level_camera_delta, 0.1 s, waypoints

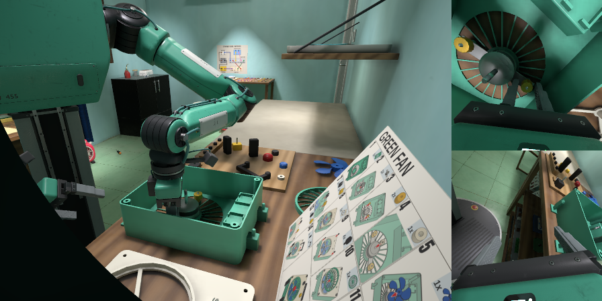R -360 361 541, 53 57 63, 79 -61 -11, 110. L -121 361 474, 0 100 0, 12 0 -99, 33. Base. Camera 1153, 0 37 93, 100 1 0

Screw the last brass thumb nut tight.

R500500500500500500500 L499500500500447500500 B500500500
